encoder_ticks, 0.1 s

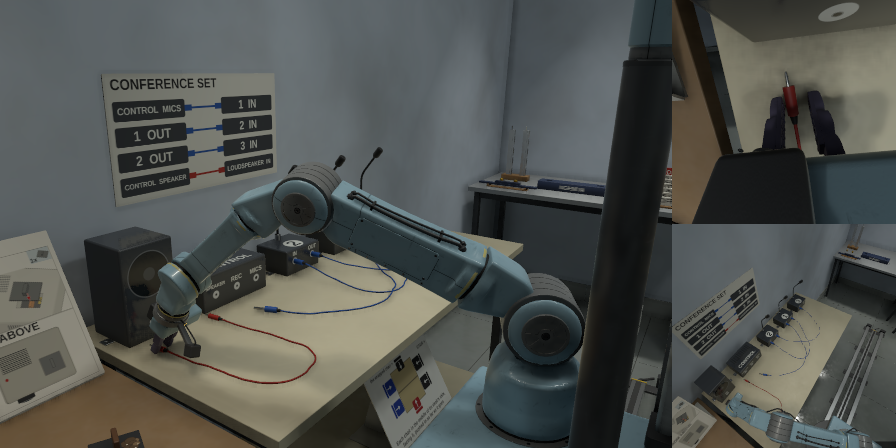R joints -24 60 -11 72 4 24 0, 758 205 16, 47 6 -88, 11 -99 0, 24. Torso joints 468. Base. Camera -127 803 568, 56 -78 -27, -81 -58 0
1778,2732,1918,2869,2089,2318,2048,24,468,0,0,2048

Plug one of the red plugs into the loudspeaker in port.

1778,2732,1918,2868,2089,2318,2048,0,468,0,0,2048
